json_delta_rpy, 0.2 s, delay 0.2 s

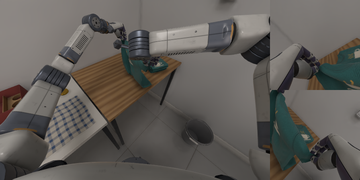R 565 -34 243, 28 -11 -95, 88 -36 30, 0, tips 17 44 122, 22 58 126, 4 54 124, -13 51 122, -28 53 109. L 793 127 291, 42 -31 -86, -69 51 -52, 0, tips 14 -45 122, 22 -55 126, 3 -54 126, -13 -48 122, -28 -50 109. Base. Head 4 48. Camera 129 5 514, 67 5 -74, 7 -100 0

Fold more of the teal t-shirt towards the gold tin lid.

{"right": {"position": {"x": -13.7, "y": 19.6, "z": -23.8}, "rotation": {"roll": 0.3, "pitch": 1.2, "yaw": -0.4}}, "left": {"position": {"x": -15.1, "y": 21.9, "z": -23.5}, "rotation": {"roll": 1.1, "pitch": 1.5, "yaw": -1.0}}}
